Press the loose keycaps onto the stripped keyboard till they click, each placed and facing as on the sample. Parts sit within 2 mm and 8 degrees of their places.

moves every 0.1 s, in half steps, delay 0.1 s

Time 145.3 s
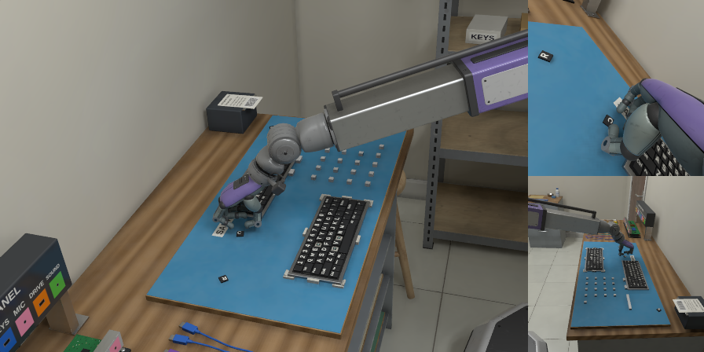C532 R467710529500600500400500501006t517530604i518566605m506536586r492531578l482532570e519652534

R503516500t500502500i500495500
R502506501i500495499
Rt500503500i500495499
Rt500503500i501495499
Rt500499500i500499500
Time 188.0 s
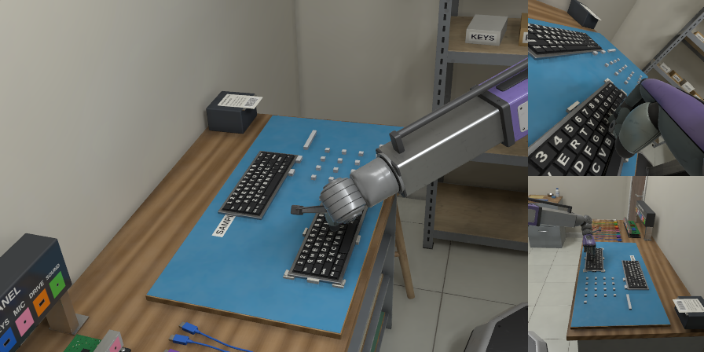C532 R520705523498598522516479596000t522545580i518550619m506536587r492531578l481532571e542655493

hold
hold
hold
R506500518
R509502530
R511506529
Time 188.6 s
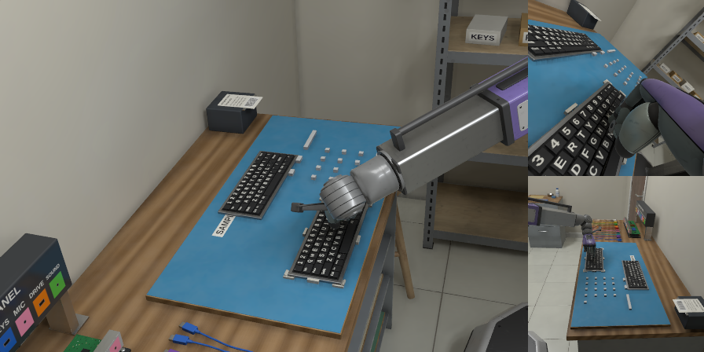C532 R520705524498598522516479596000t522545580i518550619m506536587r492531578l481532571e542654494

R506510515
R504520505
R500528503
R502524501
R502522501
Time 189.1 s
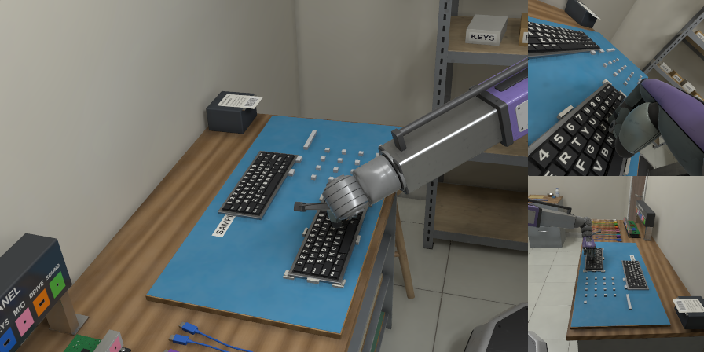C532 R521707527498597522517478596000t522545580i518549619m506536587r492531578l481532571e544657497

R500504503
R499488507
R494484533i499501500
R490484558
R493496555
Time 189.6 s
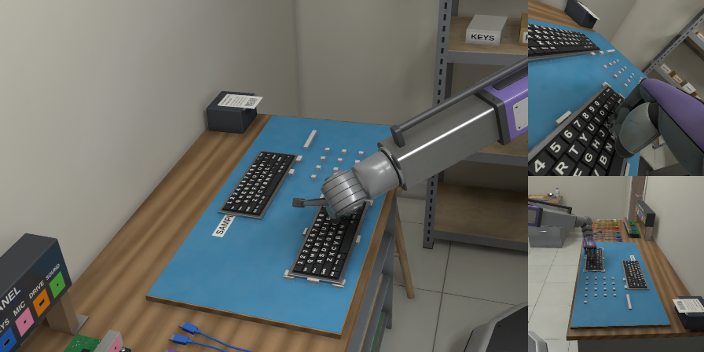C532 R520705530498598522516479596000t522545580i518550619m506536587r492531578l481532571e543655498

R497506530
R499522512
R499530504
R502524501
R502520501
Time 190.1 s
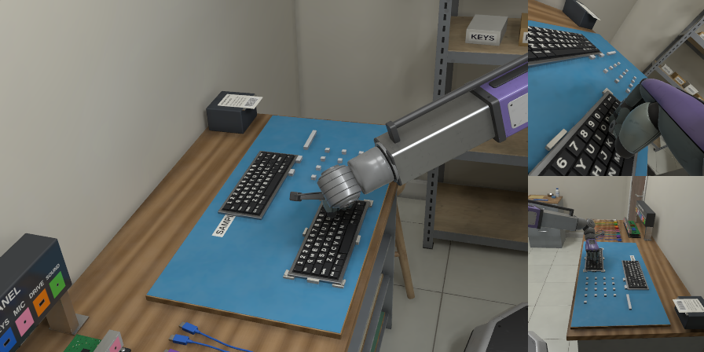C532 R519707536498597523517478596000t522545580i518550619m506536587r492531578l481532571e542657504

R500504500
R503488502
R514484518
R529484535
R538492545
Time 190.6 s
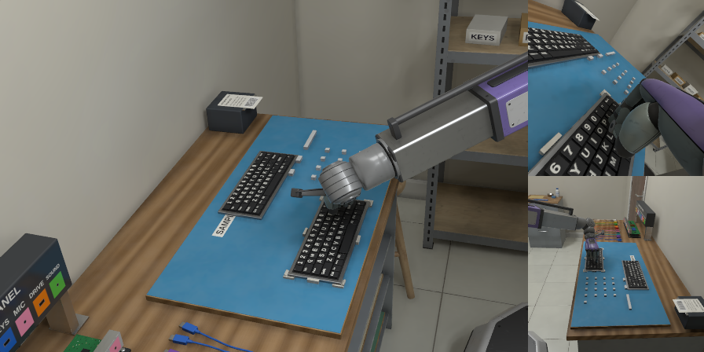C532 R521705538498598522516479596000t522545580i518550619m506536587r492531578l481532571e543655506

R540496544
R530502533
R518510522
R507524511
R504530505
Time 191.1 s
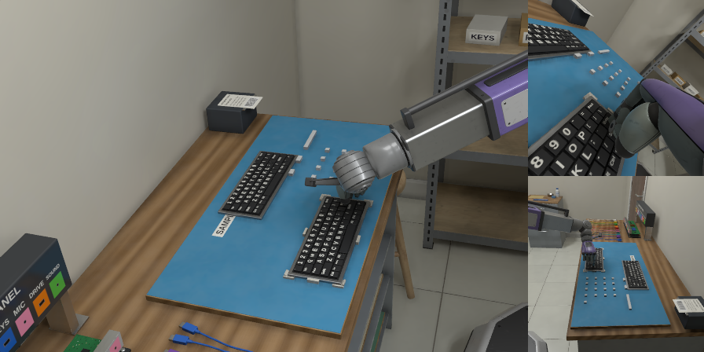C532 R528706546498598522516479596000t522545580i518550619m506536587r492531578l481532571e551655513

R502524501
R500520500
R500504500i500501500
R500488497
R497484475
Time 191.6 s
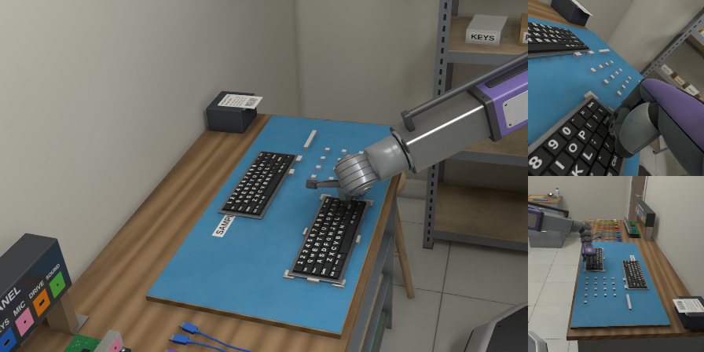C532 R528707546498597522517478596000t522545580i518550619m506536587r492531578l481532571e551656513

R494484449
R492492435
R492498433
R492498433
R492500435
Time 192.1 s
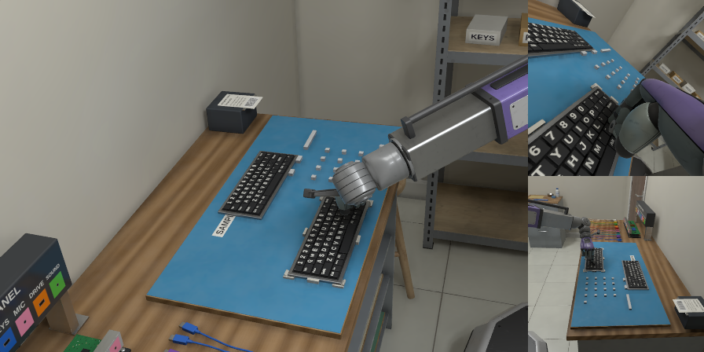C532 R526705533498598522517478596000t522545580i518550619m506536587r492531578l481532571e549654504

R494502449
R495510464
R498522483
R501530496
R502524501
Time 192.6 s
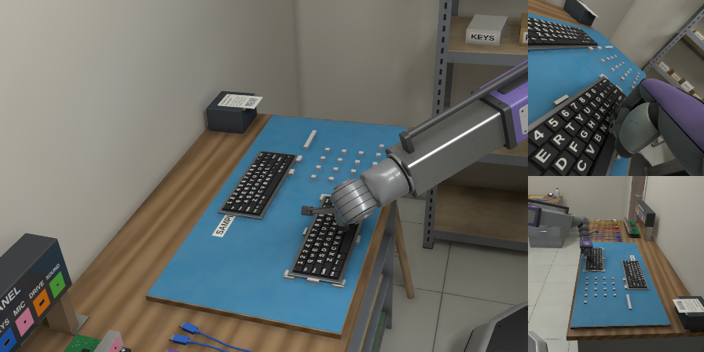C532 R525707523498597522517478596000t522545580i518550619m506536587r492531578l481532571e547656494

R502520501i500499500
R502504501
R502488501
R502480501
R502478501
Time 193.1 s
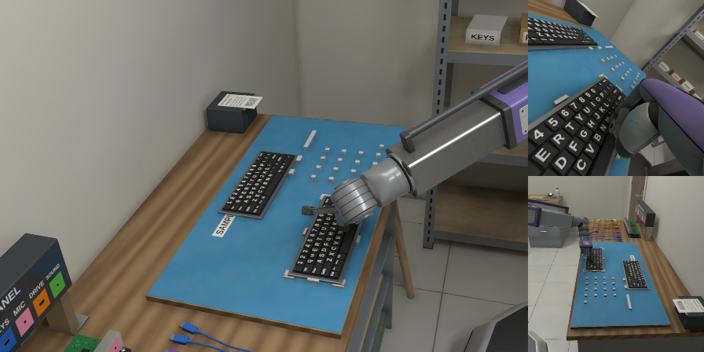C532 R525706523498598522516479596000t522545580i518550619m506536587r492531578l481532571e547656494

R500486503
hold
hold
R503498502
hold
R502498501
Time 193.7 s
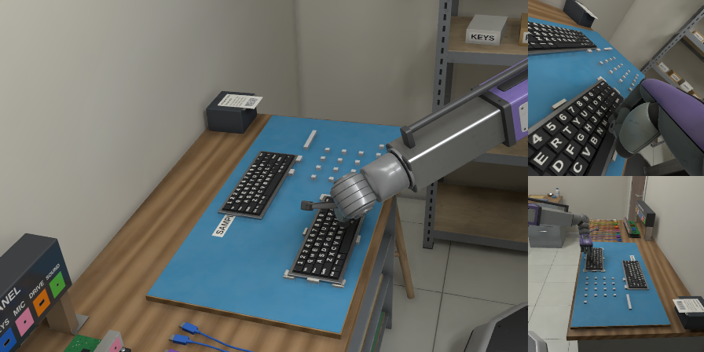C532 R525704523498598522516479596000t522545580i518550619m506536587r492531578l481532571e547654494

R501498496
R499502469
R498506438
R494506417
R496502418
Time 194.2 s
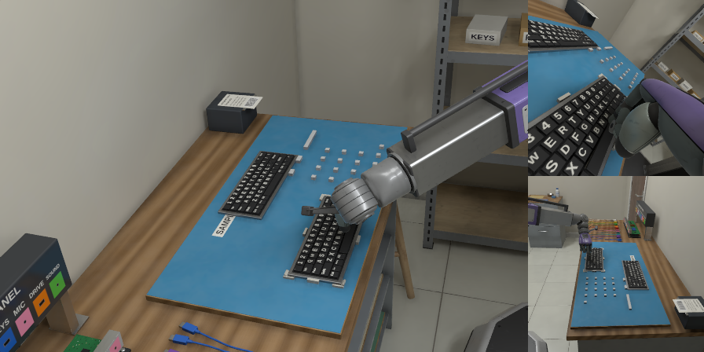C532 R524704517498598522516479596000t522545580i518550619m506536587r492531578l481532571e546654489

R497504439
R498508463
R499508484
R501506496
hold
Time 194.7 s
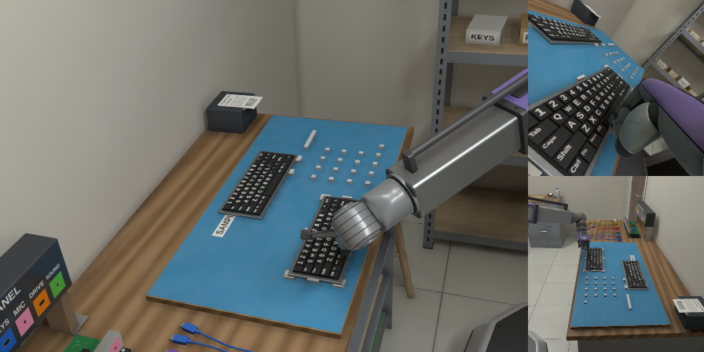C532 R523706504498598522516478596000t522545580i518550619m506536587r492531578l481532571e545656477

R500500503
R499500504
R496500505
R494500505
R494500505
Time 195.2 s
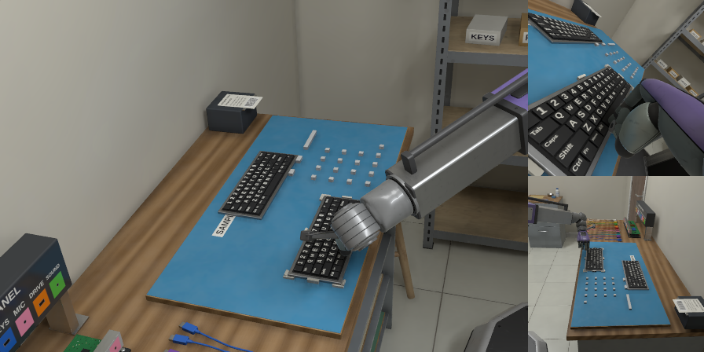C532 R523706504498598522516479596000t522545580i518549619m506536587r492531578l481532571e544656477

R495500504
hold
R504494501
R509490505
R516488528
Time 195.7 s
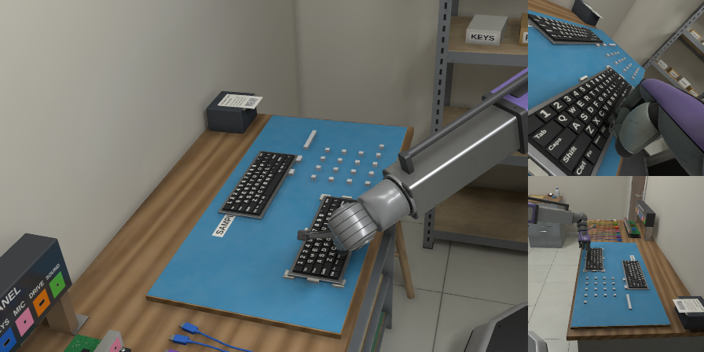C532 R522706504498598522516479596000t522545580i518550619m506536587r492531578l481532571e543656477

R521492552
R521500552
R514508534
R506520515
R502528504
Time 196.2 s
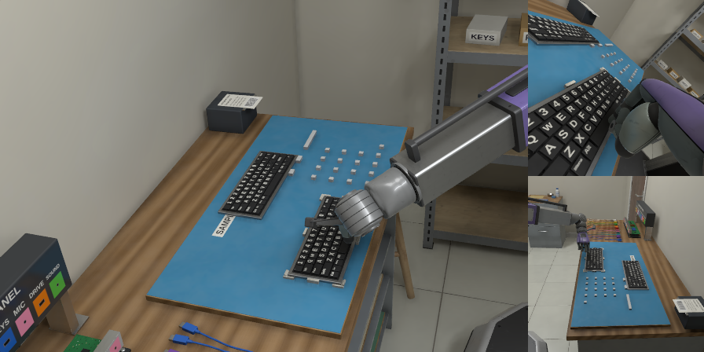C532 R526706512498598522516479596000t522545580i518550619m506536587r492531578l481532571e548655485

R502524501
R500522500
R500504500
R500488500i500502501
R500478503
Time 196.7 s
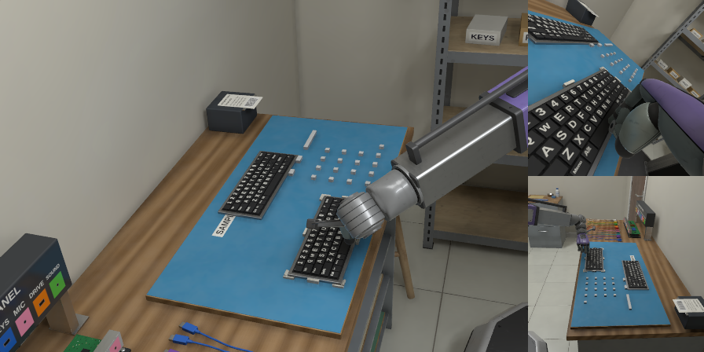C532 R526707513498597522517478596000t522545580i518549619m506536587r492531578l481532571e548657485

R500474503
R502482501
Ri500499500
hold
hold
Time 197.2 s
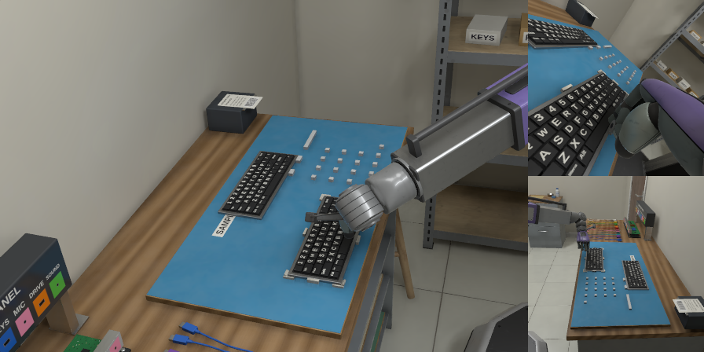C532 R526703513498598522516479596000t522545580i518550619m506536587r492531578l481532571e548653485

R501488518
R501478534499502502500
R503476555
R502482565
R502490562
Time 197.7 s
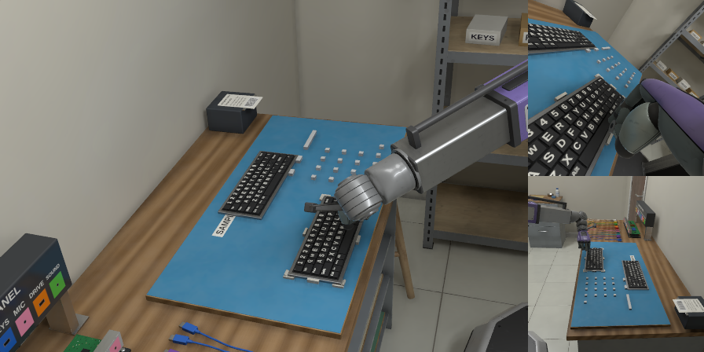C532 R526700518498598521517479596000t522545580i518550619m506536587r492531578l481532571e548650490

R502494550
R502498527
R501498511
hold
hold
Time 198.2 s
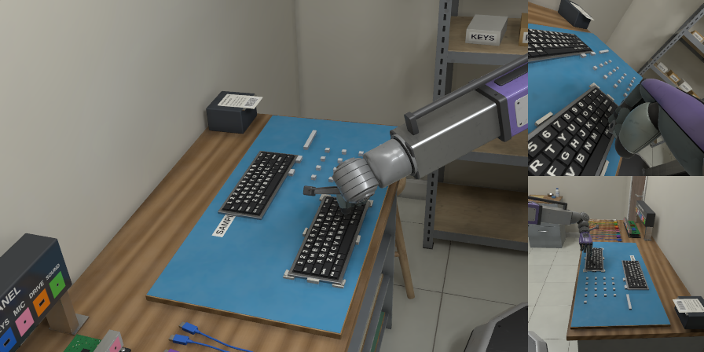C532 R526699528498598521517479596000t522545580i518550619m506536587r492531578l481532571e549649498

R513474503
R526446502
R539418505
R543406506
R541414506
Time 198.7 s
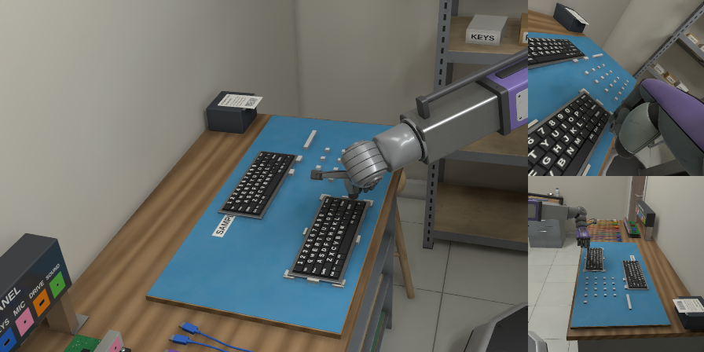C532 R531688528498598521517479596000t522545580i518550619m506536587r492531578l481532571e553642499

R532436505
R518464504
hold
hold
hold
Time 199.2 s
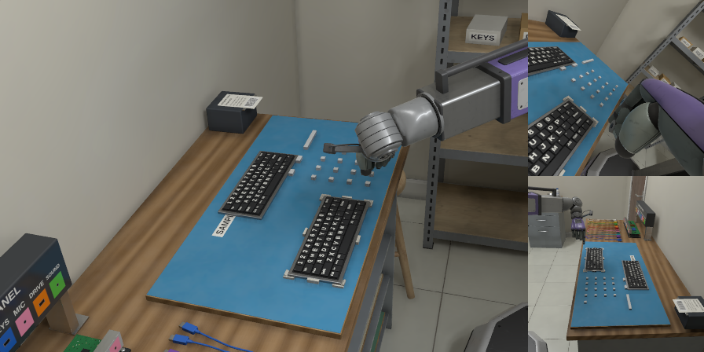C532 R536677529498598521517479596000t522545580i518550619m506536587r492531578l481532571e560630500

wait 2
Rt499500507i499508502m500502504r500500501
Rt497491525i499526504m499512518r499504515l499502505
Rt495466539i501542502m498539534r497525536l497512523
Rt494449533i503540499m499560531r495552541l492539533
Rt496455517i502529496m500550518r497564525l493557524
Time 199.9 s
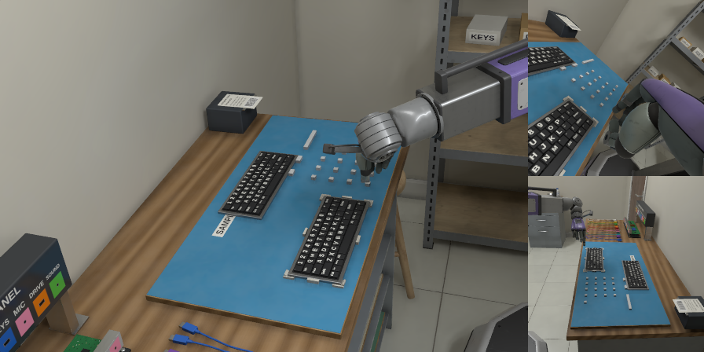C532 R536677529498598521517479596029t518527613i518583623m505559614r489544605l477537587e559631500

Rt498473503i503515496m499532503r499550506l496551507
Ri502506498m499514498l497534494
Rr501510498
Rl499508496
Rm500501500
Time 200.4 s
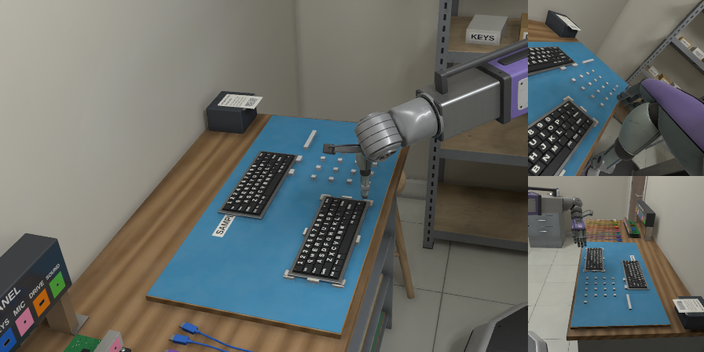C532 R536677529498598521517479596093t515490622i521603619m504604622r488605620l472600599e559631500

hold
hold
hold
hold
hold
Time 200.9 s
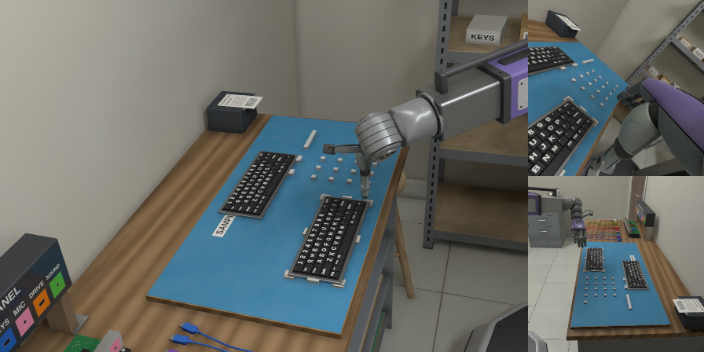C532 R536677529498598521517479596093t515490622i521603619m504605623r488605620l471602598e559631500

hold
hold
hold
hold
hold
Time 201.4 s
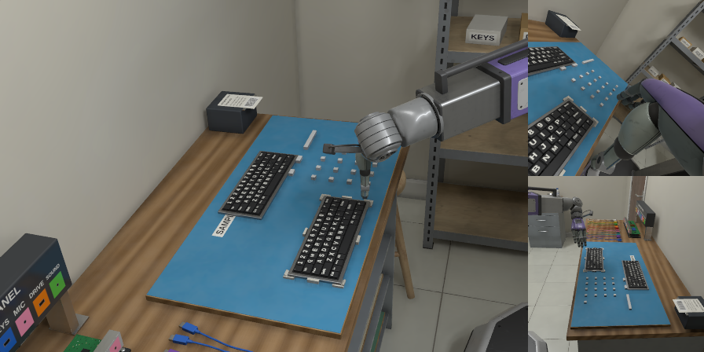C532 R536677529498598521517479596093t515490622i521603619m504605623r488605620l471602598e559631500

done
